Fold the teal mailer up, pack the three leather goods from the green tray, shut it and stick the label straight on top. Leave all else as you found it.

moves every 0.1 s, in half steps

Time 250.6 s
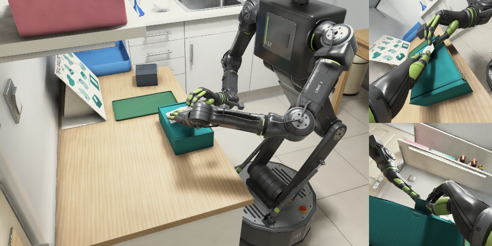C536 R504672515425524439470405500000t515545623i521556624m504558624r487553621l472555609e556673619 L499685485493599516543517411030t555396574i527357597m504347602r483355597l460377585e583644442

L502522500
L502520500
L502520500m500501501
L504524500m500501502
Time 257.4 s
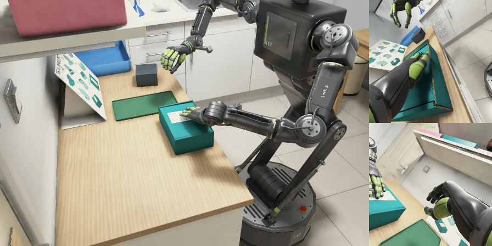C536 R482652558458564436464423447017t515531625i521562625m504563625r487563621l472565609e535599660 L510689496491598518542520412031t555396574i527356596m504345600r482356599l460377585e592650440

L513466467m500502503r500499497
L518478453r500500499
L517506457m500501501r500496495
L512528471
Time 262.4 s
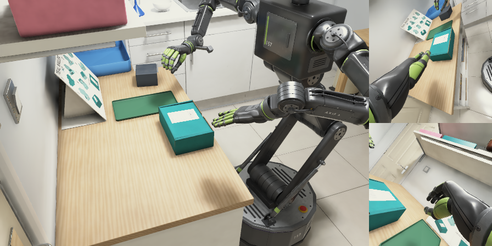C536 R482651558458564436464423447017t515531625i521562625m504563625r487563621l472565609e535598660 L543651438493600505581509442029t555396574i527354594m504350606r482358601l460377585e637619417

hold
hold
hold
hold
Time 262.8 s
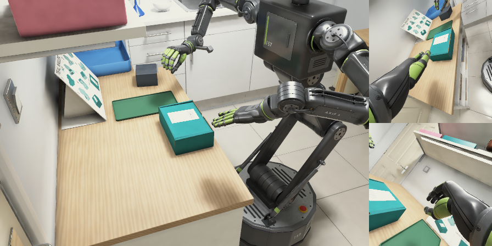C536 R482651558458564436464423447017t515531625i521562625m504563625r487563621l472565609e535598660 L543651438493600505581509442029t555396574i527354594m504350606r482358601l460377585e637619417

done
